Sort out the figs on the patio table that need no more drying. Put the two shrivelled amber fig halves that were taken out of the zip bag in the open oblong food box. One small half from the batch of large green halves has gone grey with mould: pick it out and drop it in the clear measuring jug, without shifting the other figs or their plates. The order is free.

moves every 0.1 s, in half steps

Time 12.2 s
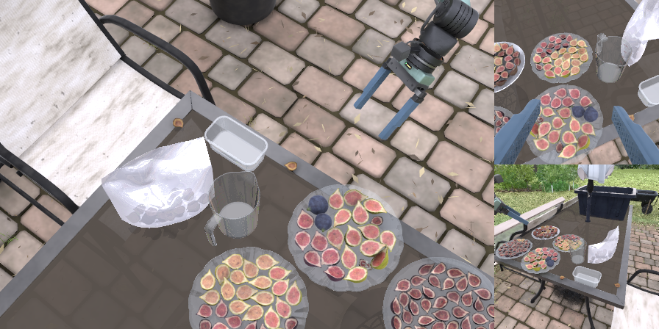C561 R548770417445573460455515588080e594744515

R500500500500500500460
R493496507500502502500
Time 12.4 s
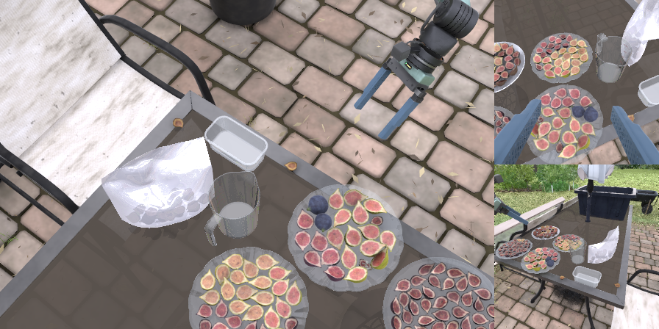C561 R548769418445573460455515588070e594744515

R484490516502504502500
R468480533504510504500
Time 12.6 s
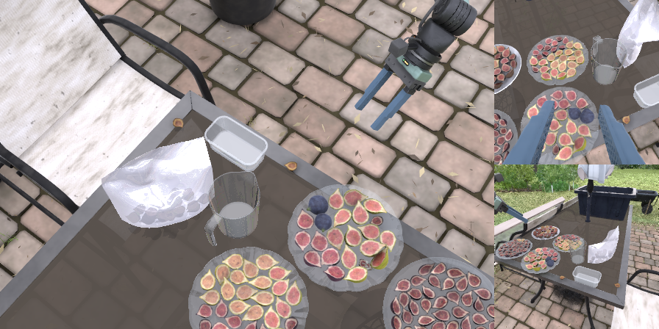C561 R546768420443573462457513589042e594744515

R452470553507516511500
R439462566509520513500
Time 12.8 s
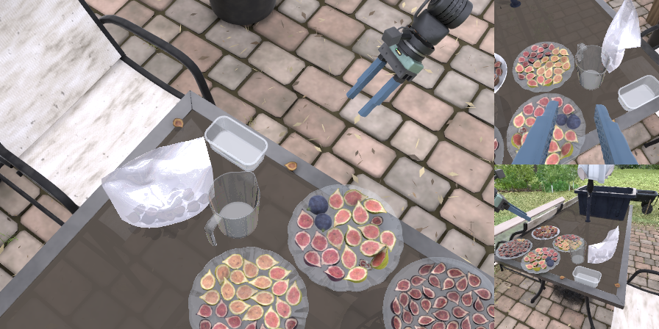C561 R540764426437571468463509592040e594744516

R434458570507522513500
R439462568507522513500
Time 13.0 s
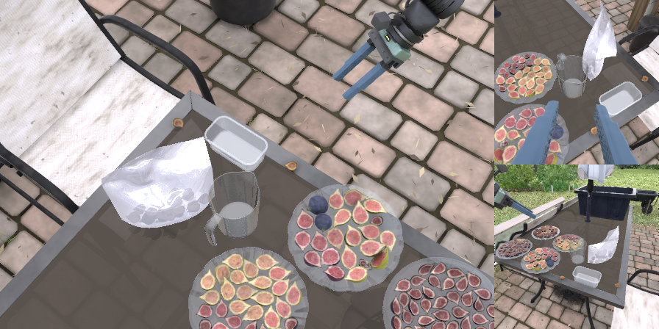C561 R534761432433569473468506595040e594744517

R443466562507520511500
R457472546505514509500
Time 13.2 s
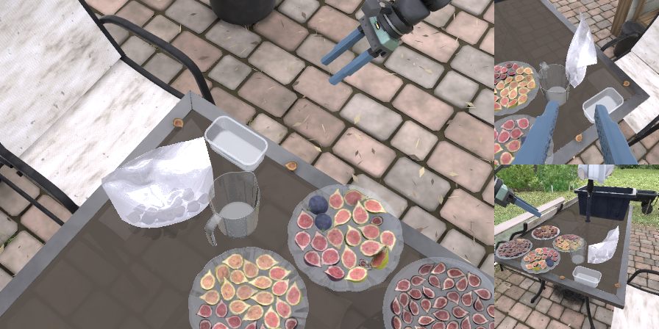C561 R526756441428566481477502597040e594744518

R473482529503510506500
R486490515
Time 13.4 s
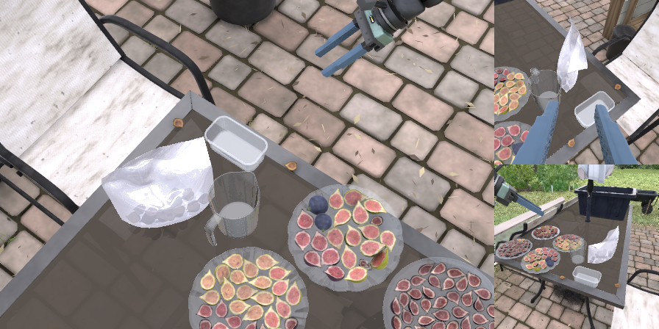C561 R524755443426565484479501598040e594744518

R495496506
hold
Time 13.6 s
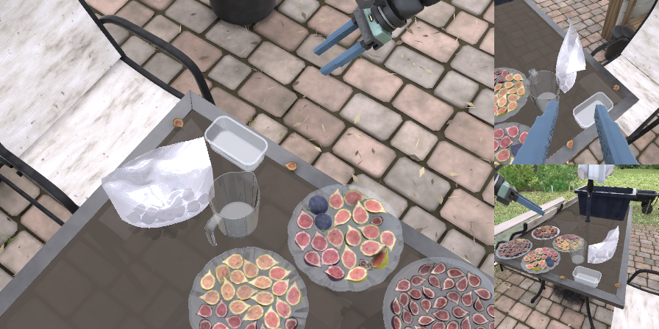C561 R524754444426565484480500598040e594744518

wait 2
R500502498
R500508498e498508498
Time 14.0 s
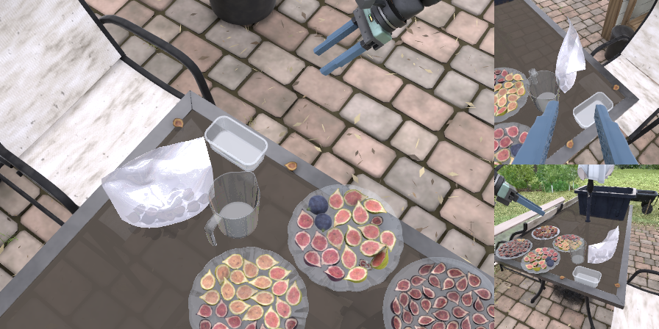C561 R524754443426565484480500598040e594744518

R500514500e498516498
R500522500e500522498
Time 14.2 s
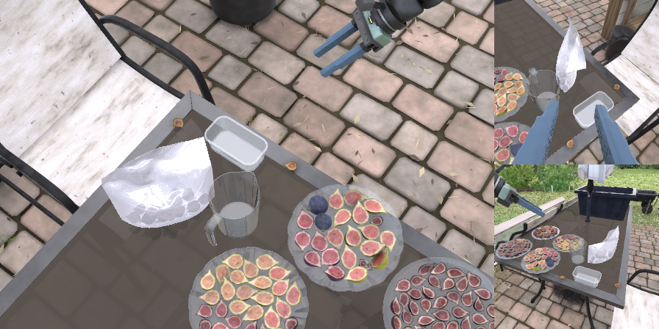C561 R524756443426565484480500598040e594745518

R500528500e500528498
R500534500e500536498
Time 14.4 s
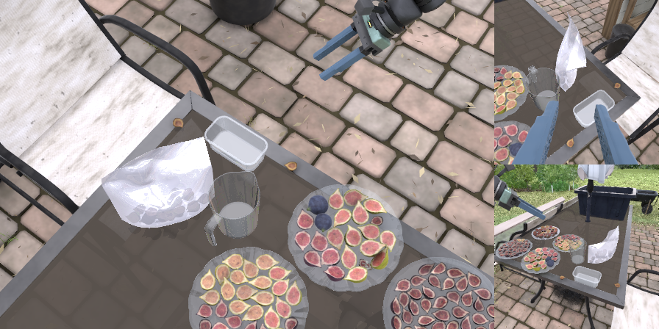C561 R524759443426565484480500598040e594748518

R500540500e500540500
R500546500e500540502
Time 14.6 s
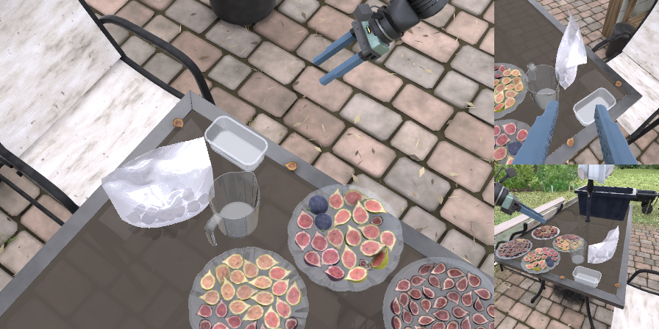C561 R524764443426565484480500598040e594753518

R500552500e502540504
R500548500e500540502
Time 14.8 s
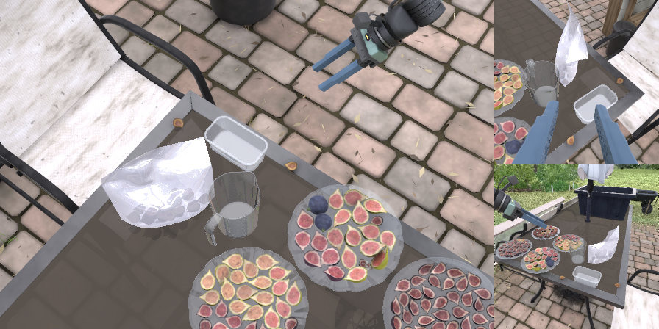C561 R524768443426565484480501598040e594757519

R500542500e500540500
R500538500e500540498
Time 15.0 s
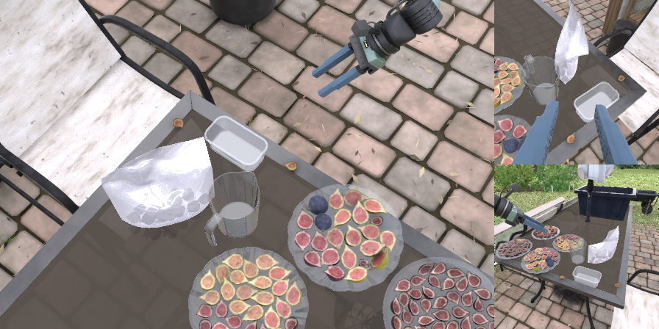C561 R524774443426565484480500598040e594762519

R500538500e500540498
R500540500e498540500
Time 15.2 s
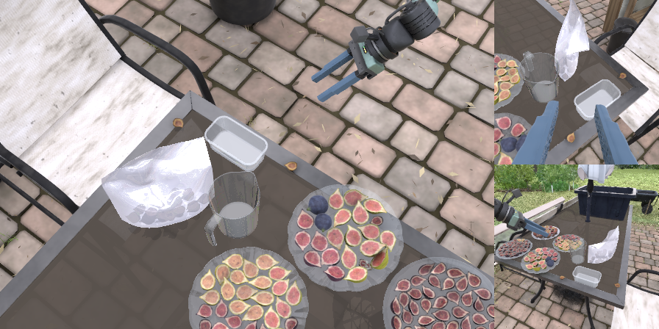C561 R524777443426565484480500598040e594766519

R500542500e500540500
R502540500502500500500e500540498
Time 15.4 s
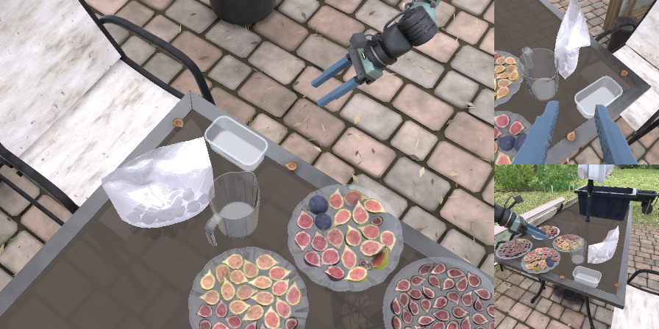C561 R524782443426565484480500598040e594771519

R500540500e500540500
R500540500e500540500
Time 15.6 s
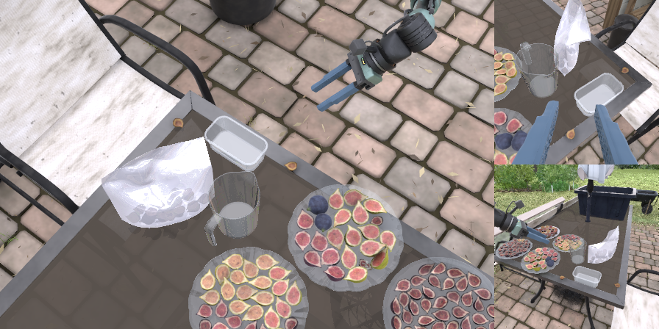C561 R524786443426565485480500598040e594775519

R500538500e500540500
R500536500e500540500
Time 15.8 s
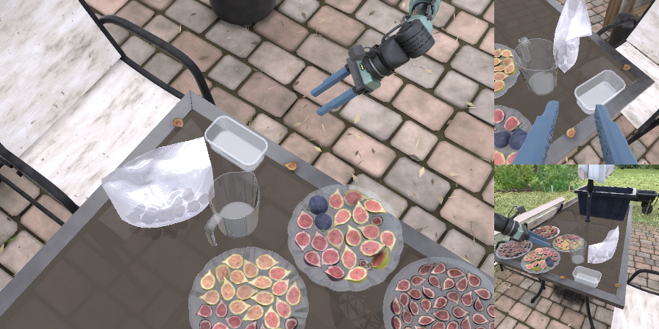C561 R524792443426565485480500598040e594780519

R500536500e500540500
R500542500e500540502
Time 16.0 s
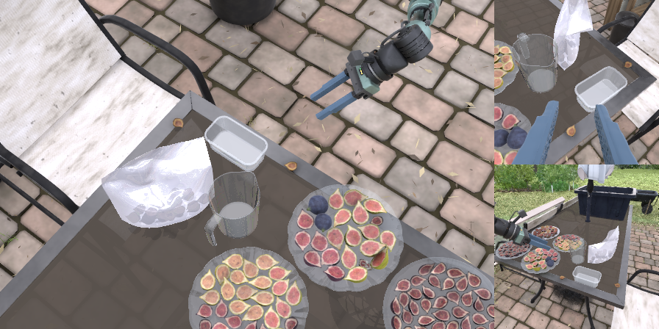C561 R524795443426565485480500598040e594784519

R500542500e500540502
R500540500e500540500
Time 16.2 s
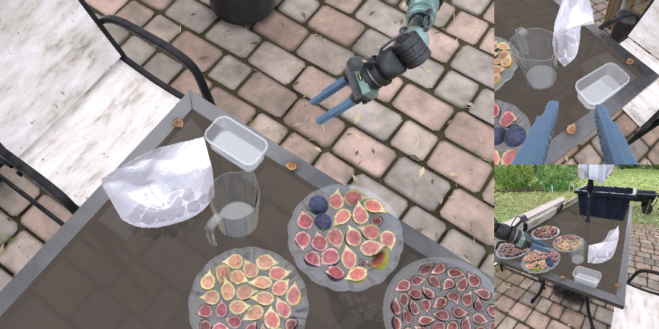C561 R524800443426565485480500598040e594788519

R500538500e500540500
R500538500e500540500
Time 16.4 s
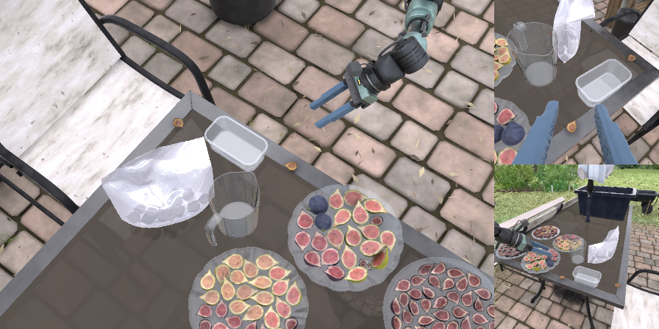C561 R524805443426565485480500598040e594793519

R500540500e500540500
R500540500e500540500
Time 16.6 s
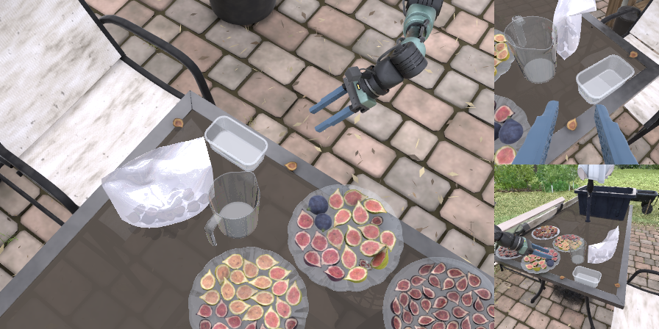C561 R524808443426565485480500598040e594797519

R500538500e500540500
R500538500e500540500
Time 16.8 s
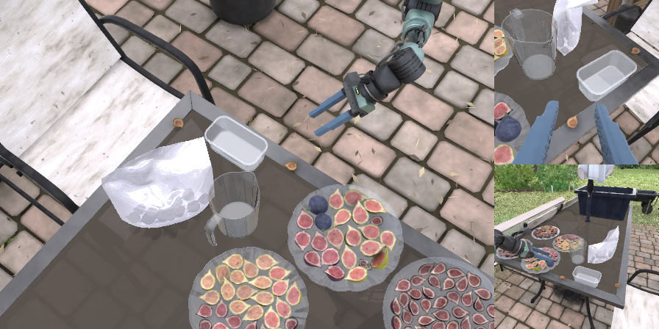C561 R524813443426565485480500598040e594802519

R500540500e500540500
R500540500e500540500
